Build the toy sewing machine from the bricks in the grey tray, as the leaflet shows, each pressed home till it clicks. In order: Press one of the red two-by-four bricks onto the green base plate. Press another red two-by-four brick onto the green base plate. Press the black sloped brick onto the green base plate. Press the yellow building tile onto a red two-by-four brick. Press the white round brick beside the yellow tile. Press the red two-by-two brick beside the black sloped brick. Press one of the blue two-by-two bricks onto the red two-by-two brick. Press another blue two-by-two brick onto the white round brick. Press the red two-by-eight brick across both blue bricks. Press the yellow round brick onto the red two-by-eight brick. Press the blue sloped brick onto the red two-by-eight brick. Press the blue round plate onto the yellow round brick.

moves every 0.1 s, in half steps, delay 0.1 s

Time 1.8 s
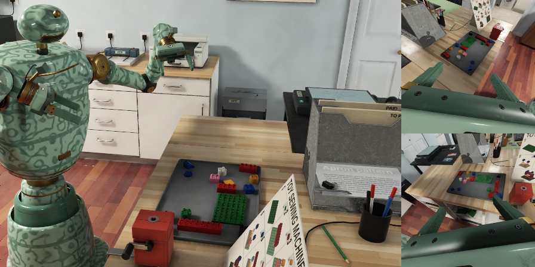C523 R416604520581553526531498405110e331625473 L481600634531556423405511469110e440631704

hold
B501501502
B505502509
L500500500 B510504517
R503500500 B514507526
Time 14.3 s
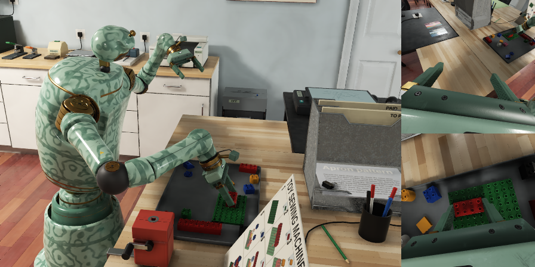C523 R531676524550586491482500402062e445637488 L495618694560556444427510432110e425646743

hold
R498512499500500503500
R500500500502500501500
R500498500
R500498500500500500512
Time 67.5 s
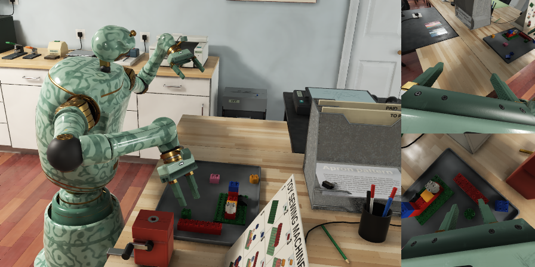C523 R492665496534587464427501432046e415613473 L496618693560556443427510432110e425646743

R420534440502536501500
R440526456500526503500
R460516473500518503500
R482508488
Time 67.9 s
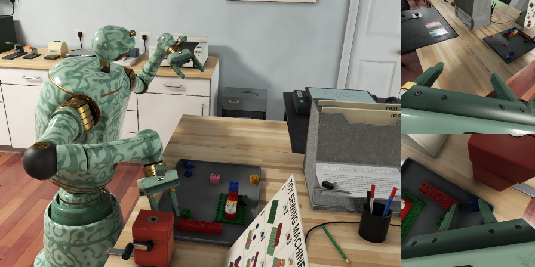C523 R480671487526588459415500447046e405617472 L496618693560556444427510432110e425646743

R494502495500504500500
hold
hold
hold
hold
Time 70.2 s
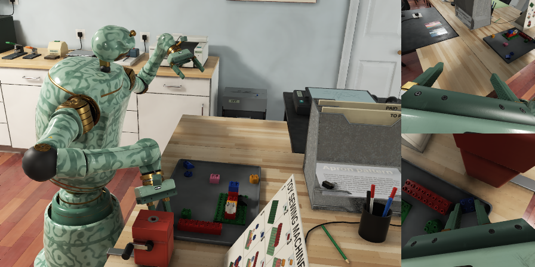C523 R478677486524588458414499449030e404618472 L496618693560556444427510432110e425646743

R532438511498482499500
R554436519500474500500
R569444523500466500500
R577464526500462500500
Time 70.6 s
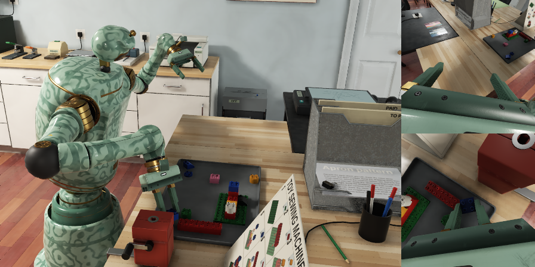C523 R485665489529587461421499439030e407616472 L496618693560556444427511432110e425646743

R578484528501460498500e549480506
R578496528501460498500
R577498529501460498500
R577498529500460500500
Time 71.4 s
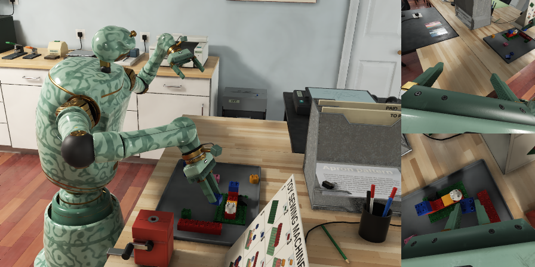C523 R517661501545588483466499406030e429610477 L496618693560556444427511432110e426646743

R543506517500476500500
R522510508
R506510502501496498500
R500506500
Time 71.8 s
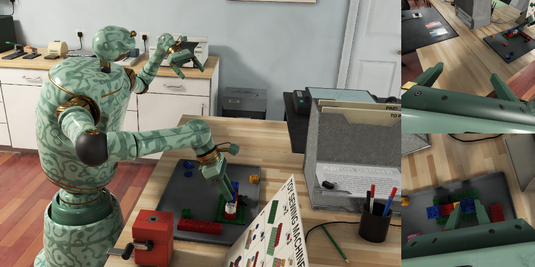C523 R527662505547588491483499402030e435611480 L496618693560556444427510432110e426646743

R498502499
hold
hold
R500504500
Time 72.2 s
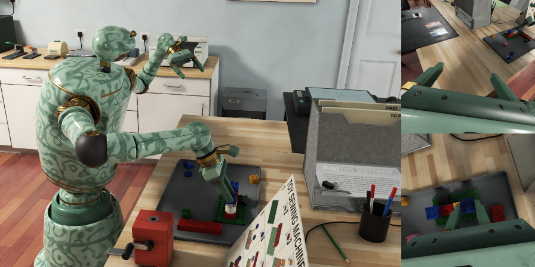C523 R527663505548588492483500401030e435611480 L496618693560556444427510432110e426646743

R500508500
R500510500
R498508499
R498506499
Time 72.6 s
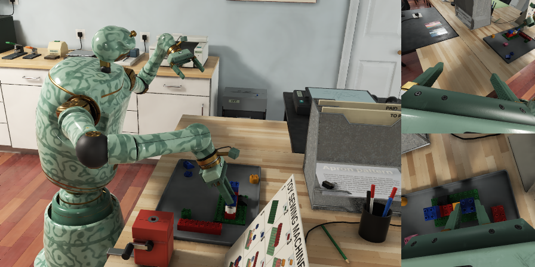C523 R528665505548588492483500401030e435612480 L496618693560556444427510432110e426646743

R499504502
R499502502499500502500
R499502502
R498508499
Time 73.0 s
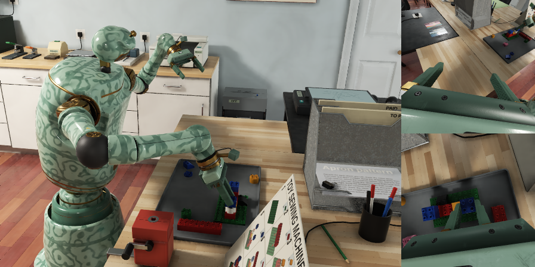C523 R527666505547588491483499401030e436612480 L496618693560556444427510432110e426646743

R498514499
R498518499500500503500
R498524499
hold
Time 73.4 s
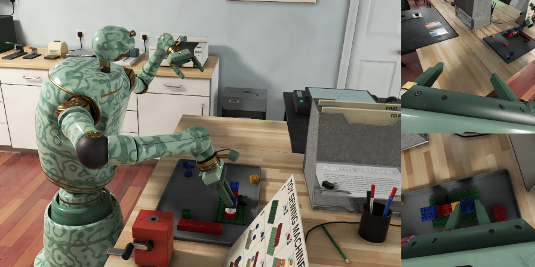C523 R527667505547588491483499401030e436613480 L495618693560556444427510432110e425646743

R498520499
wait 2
R498510499500500503500
R500500500500500500500
R500498500
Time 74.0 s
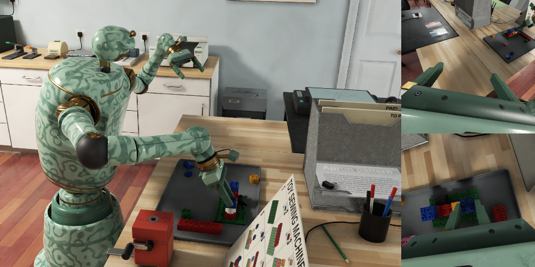C523 R527667505548588492483500401030e436613480 L496618693560556444427510432110e425646743

R500498500500500500512
hold
hold
hold
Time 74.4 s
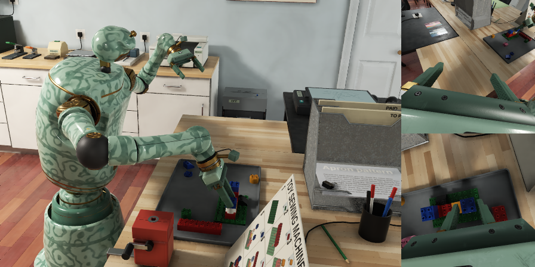C523 R528666505548588492483500401042e436613480 L496618693560556444427510432110e426646743

R499498502500500500504
R499488502
R497476500e497484500
R497460497
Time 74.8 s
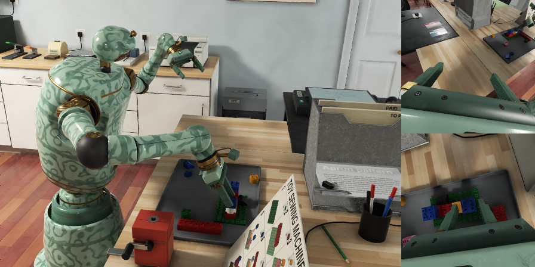C523 R527665505548588492483500401046e436613480 L496618693560556444427510432110e426646743

R491452495
R476466485
R459486474
R444514462500500497500
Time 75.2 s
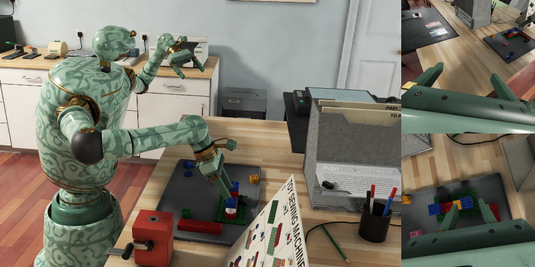C523 R524657503548588492483500401046e433609479 L496618693560556444427510432110e425646743

R434536454
R431554454
R436558458
R453546469501500498500
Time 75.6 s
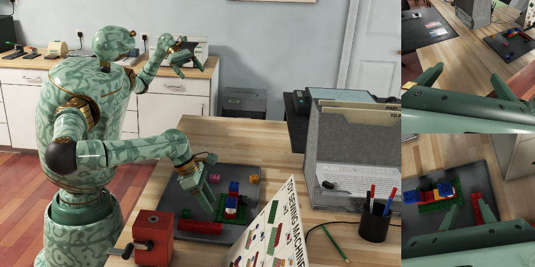C523 R511666493549587492483500401046e418614474 L496618693560556444427510432110e425646743

R468530479
R483516489
hold
hold
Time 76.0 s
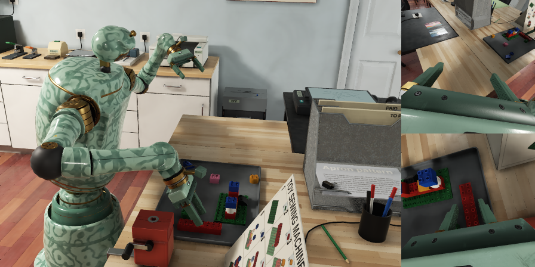C523 R505672489550587492483500401046e409617473 L496618693560556444427510432110e425646743

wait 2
R499506502
R499514502499500502500
R499520502
R500520500
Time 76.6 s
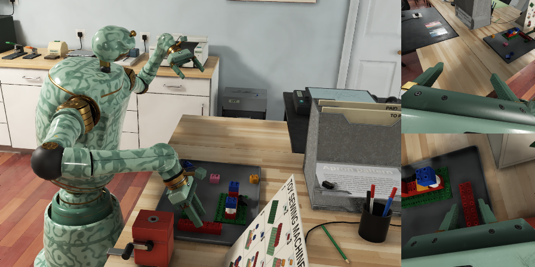C523 R505673490549587492483500401046e410617473 L496618693560556444427510432110e425646743

R498518499
R498514499
R498510499
R500504500
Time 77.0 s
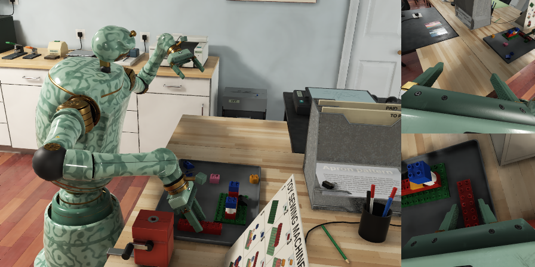C523 R505677489549587492483500401046e410618473 L496618693560556444427510432110e425646743

hold
hold
R499500502500500500460
R499500502500500500460
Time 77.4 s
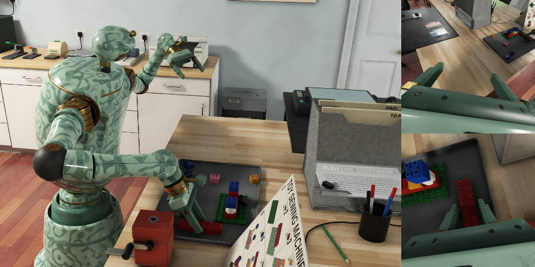C523 R505678489549587492483500401046e410618473 L496618693560556444427510432110e425646743

R500498500500500500460
R498498499500500500490
R498498499498500499490
R500500500498500499490
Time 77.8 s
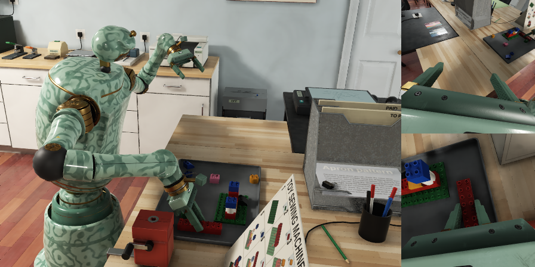C523 R505678489549587491483500401030e410618473 L496618693560556444427510432110e425646743

R500500500
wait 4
R499488502
R500474503500502500500
R508452506500514500500
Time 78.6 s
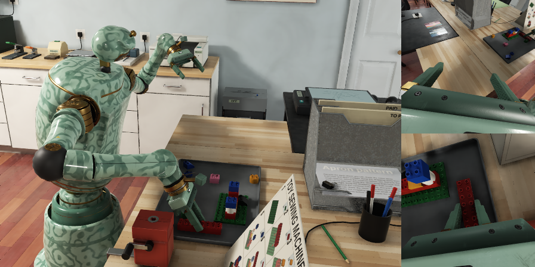C523 R505677490549587491483499401030e410618473 L496618693560556444427510432110e425646743

R517436514500526500500
R525428523500542500500e553470507
R532430531500556500500
R536446535500564500500
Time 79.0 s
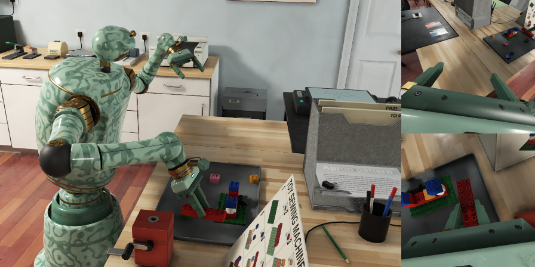C523 R508665492547587483466500406030e416614474 L496618693560556444427511432110e425646743

R536470535500562500500
R535486533500562500500
R533494535500564500500
R533500535500564500500
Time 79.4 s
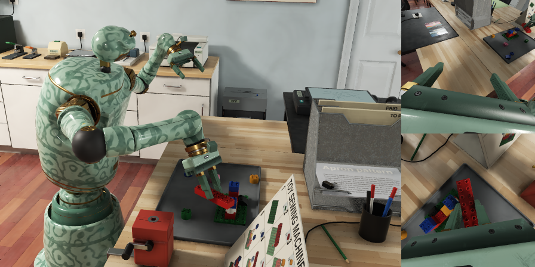C523 R516657499534587464427500431030e436607481 L496618693560556444427511432110e426646743

R532500537500564500500
R531500538500562500500
R531500538500562500500e576482575
R531500538500560500500e571480581
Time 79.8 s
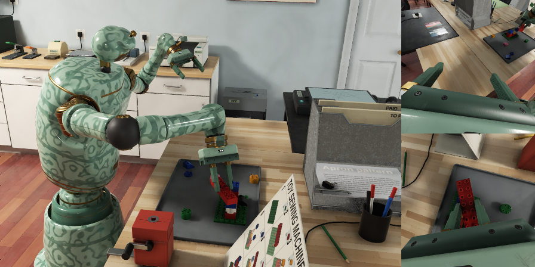C523 R523657507514587452404499472030e455604494 L496618693560556444427511432110e426646743

R528498536498554499500e562486579
R521500528498542499500
R515498517500526500500
R505498507500512500500
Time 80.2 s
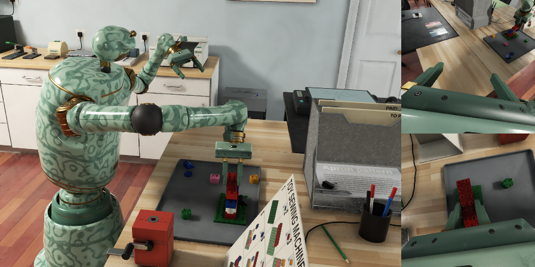C523 R529657515494586449401500511030e467602510 L496618693560556444427510432110e426646743

hold
hold
hold
R498504499501500498500
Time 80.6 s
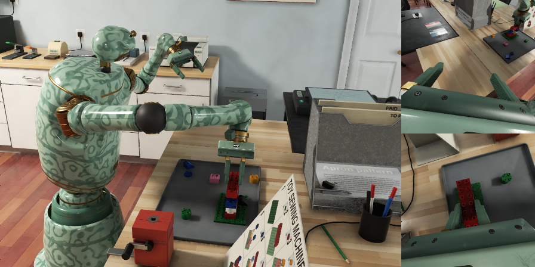C523 R529657515491586450401500516030e469602513 L496618693560556444427510432110e426646743

R497508497
R495510496500500497500
R497510497
R498508499
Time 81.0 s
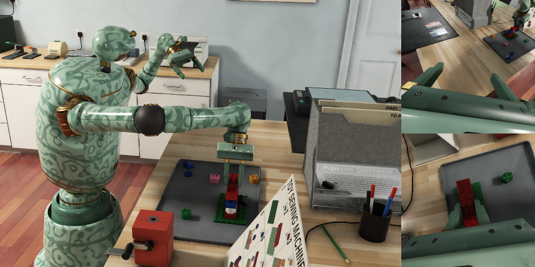C523 R529659515493586450401501517030e468603511 L496618693560556444427510432110e426646743

hold
R499502502
R499504502
R499510502
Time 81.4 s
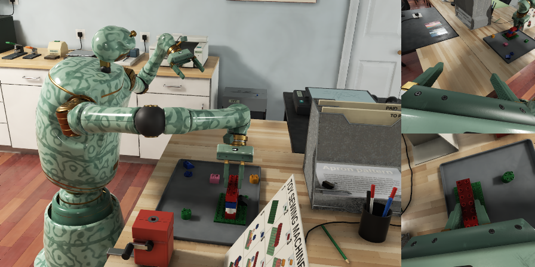C523 R529660515493586450401501517030e468604511 L496618693560556444427510432110e426646743

R500516500503500500500
R500526500
R500532500504500501500
R498534499
